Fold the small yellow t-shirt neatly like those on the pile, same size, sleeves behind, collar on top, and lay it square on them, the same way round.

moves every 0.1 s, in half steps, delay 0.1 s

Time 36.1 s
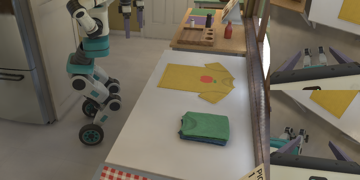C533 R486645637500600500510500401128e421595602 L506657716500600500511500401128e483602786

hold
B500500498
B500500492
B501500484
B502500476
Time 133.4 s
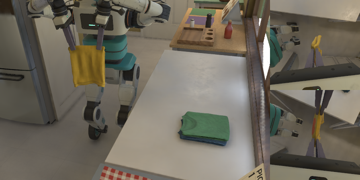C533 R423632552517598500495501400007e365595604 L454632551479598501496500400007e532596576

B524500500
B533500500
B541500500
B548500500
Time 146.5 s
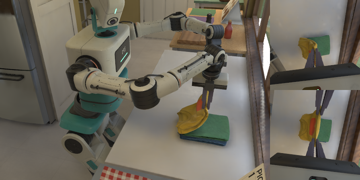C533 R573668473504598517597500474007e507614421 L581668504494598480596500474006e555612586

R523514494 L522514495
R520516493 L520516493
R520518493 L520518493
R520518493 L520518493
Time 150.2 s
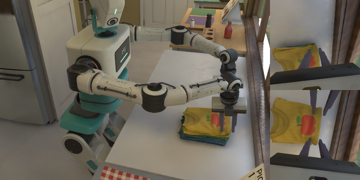C533 R597694467516598514596488474034e515627433 L606694497506597476596488474034e555625573

R512496498497500490500 L510498497497500490500
R513496497497500490500 L513496497497500490500
R513498497497500490500 L513496497497500490500
R513496497498500488500 L515496496497500490500
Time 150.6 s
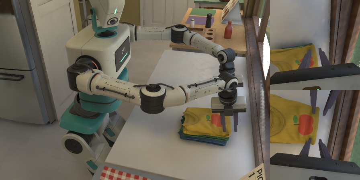C533 R600693466524596511594479474034e514626430 L608693497513596474595480475034e556624575

R512494495498500491500 L512496495498500491500
R510492497498500491500 L512490498498500491500
R510486497498500491500 L510484497498500491500
R507476496498500494500 L507478499498500494500
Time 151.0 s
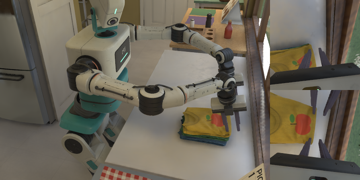C533 R602692465531595510593472475034e513626428 L611691496520594473593473475034e556624577

R504468499499500496500 L503470500499500496500
R497462503 L496462501
R490460503e494474492 L490460501
R487464503 L488464502
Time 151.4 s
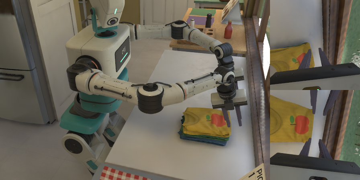C533 R603684465534594509592469475034e512623427 L611684496523593472592470475034e556620579

R487474503 L488472505
R494484502 L493484504
hold
hold
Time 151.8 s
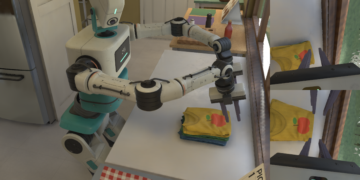C533 R601679466534594509592469475034e511620426 L609679497523593472592470475034e556617581

hold
R494502508503500503497 L489502496498500504497
R486502517506500508494 L479502494498500510494
R478504526510500512500 L470504492497502515500
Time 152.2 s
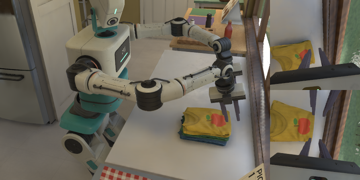C533 R600679467532594511592471474034e511620426 L607679496521594471593472475034e556617581

R473508530513498513489 L463508490497502518489
R473512530514498514500 L463512490495502519500
R475514526514498517496 L465512493497502521496
R477514525514498517500 L468514496497502521500
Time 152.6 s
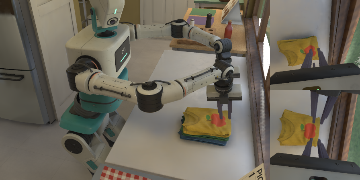C533 R594681473522596520595484473019e512622426 L599681494507595469595484475019e556619580

R478516521516498516497 L471516496495502519497
R480518514513498513500 L477518498497500518500
R483520511509500511500 L482520500497500515500
R485524507505500506500 L484524500
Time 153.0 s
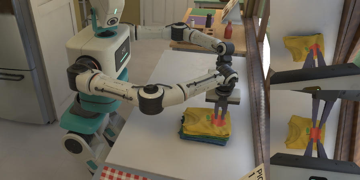C533 R589685477511595530596497474016e513625428 L593685493493594466597498474016e556623579

R488528505 L490530503500500503500
R494532500 L494532502
R500532500e500508500 L498532501
R500530500 L500530500
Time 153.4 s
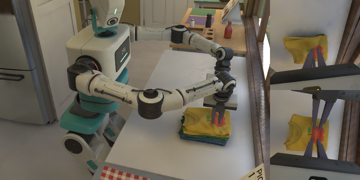C533 R587692478509595531596499474016e512629427 L591691493491593465597500474016e556627579

R500524500 L500524500
R499518498 L500518500500500500497
R500512500500500500497 L500512500500500500508
L500506500
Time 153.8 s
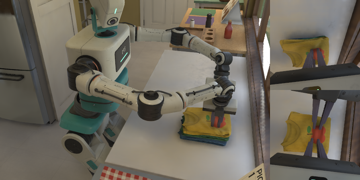C533 R587696478509595531596499474016e512631427 L591696493491593465597500474016e556630579

hold
R500496500 L500496500
R500488500 L500488500
R500478500 L500478500
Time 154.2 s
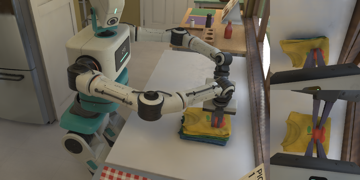C533 R587696478509595531596500474013e512631427 L591696493491593465597500474014e556630579

R500470500 L500470500
R500462500 L500464500
R500458500 L500458500
R500462500 L500460500
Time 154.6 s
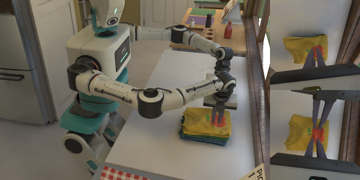C533 R587689478509595531596499474013e512628427 L591689493491593465597500474014e556627580

R500468500 L500468500
R500482500 L500482500
L500494500
hold
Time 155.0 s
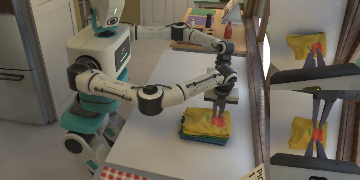C533 R587683478509595531596499474013e512625427 L591683493491593465597500474014e556623580

hold
R487486497498500501509 L492488509502500499509
R474472493497500503528e489476483 L483474520504500499528
R458458491494500502500 L473458533506500498500
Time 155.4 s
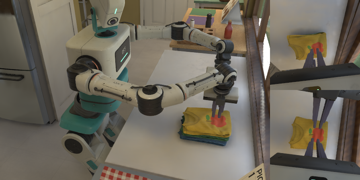C533 R585681478508595531596500474013e512625427 L590681495491594466597500474014e556623581

R446452488491500502540 L465452542509502498540
R439452486491500505531 L460452546509502498530
R437456485491500505522 L459458547509500498522
R435464484493500504500 L457464549510500499500
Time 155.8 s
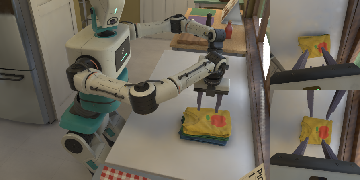C533 R573671475507597524596500473070e506618420 L582671504493596472596499474070e556616589

R432468484493500504514 L454468551508500501513
R432470484493500504500e466476471 L453470553507500499500e489474543
R430470485493500504513 L453472553509502498513e486472543
R427472485494500505500 L451472554510502499500
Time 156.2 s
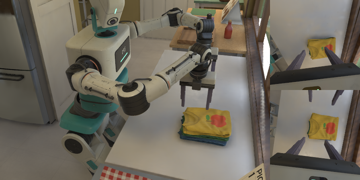C533 R558664471506598518596499473097e499613412 L572664515495597478596499474097e553611600

R425476482494500505513 L450476555510500499513
R423480483493498504500 L449480558510500499500
R423482483491498505510 L448482556510500499511
R429486484493500504500 L451486551509500498500
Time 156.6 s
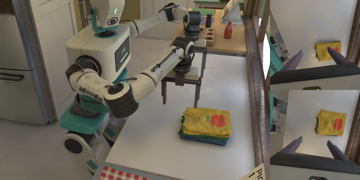C533 R542659467504599513596499474122e490610406 L560659528497599485596499473122e550606610

R439490486495500504505 L458492546507500499504
R453496490495500504500 L467496535506500500500
R466498494e482490494 L478498524504500502500
R483500496 L489498512
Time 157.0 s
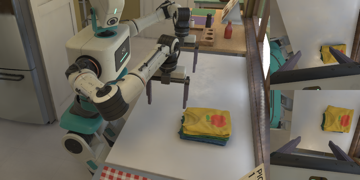C533 R529657464503600509596499473128e483609402 L552657537498599489596499474128e546605617

L495498504
R500500500 L500500500
hold
hold
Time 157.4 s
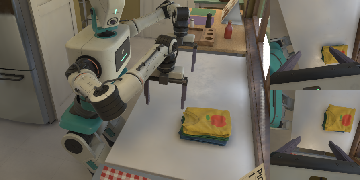C533 R528657464502600509596500473128e481608401 L551657538497599490596500474128e546605618

hold
hold
hold
hold
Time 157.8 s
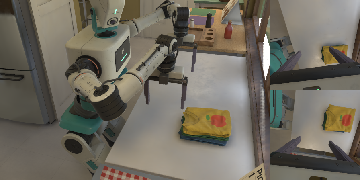C533 R528657464502600509596500473128e481608401 L551657538497599490596500474128e546605618

hold
hold
hold
hold
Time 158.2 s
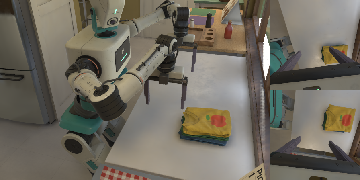C533 R528657464502600509596500473128e481608401 L551657538497599490596500474128e546605618

done
